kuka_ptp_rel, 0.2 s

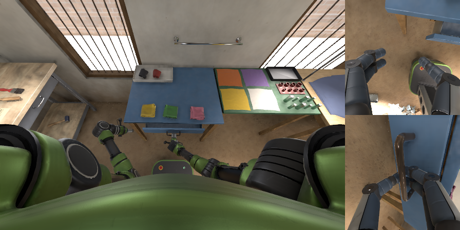R joints -48 -2 57 -16 -46 59, 414 -12 672, 82 -1 -57, 57 -1 82, 0, tips 0 -5 142, 12 1 143, -12 2 143. L joints 38 -11 106 37 -103 55, 384 364 852, 25 10 -96, 6 -99 -9, 65, tips 0 42 145, 12 -40 146, -12 -40 146. Torso joints 719. Base. Head 0 63. Camera 97 1 1705, 45 0 -89, 0 -100 0

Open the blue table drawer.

R: PTP_REL {A1 -3.73, A2 -2.03, A3 2.06, A4 -0.59, A5 -0.91, A6 4.00}
L: GRIP(65.0)
